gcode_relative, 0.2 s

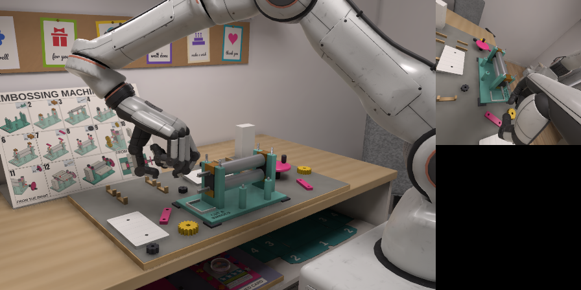R 544 207 108, -6 0 -100, -61 -79 4, 13, tips 25 42 154, 25 91 156, 9 61 105, -14 57 93, -31 56 84. Base. Camera -160 634 415, 75 -61 -27, -63 -78 2

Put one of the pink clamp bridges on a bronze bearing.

G91 G1 X0.1 Y0.3 Z-15.8 A-1.3 B-1.8 C-2.0 S12.9
